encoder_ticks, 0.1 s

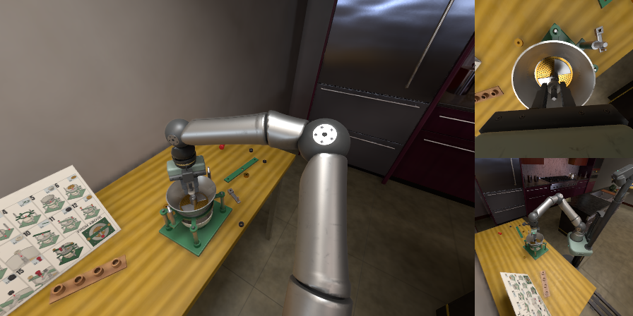R joints 34 52 83 100 -53 78 -121, 518 153 187, 0 0 -100, 1 -100 0, 24. Torso joints 540. Base. Camera 15 127 703, 75 -21 -62, -26 -96 0
2438,2635,2989,3188,1448,2934,666,24,540,0,0,2048

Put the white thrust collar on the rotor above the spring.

2438,2634,2990,3188,1449,2935,666,38,540,0,0,2048
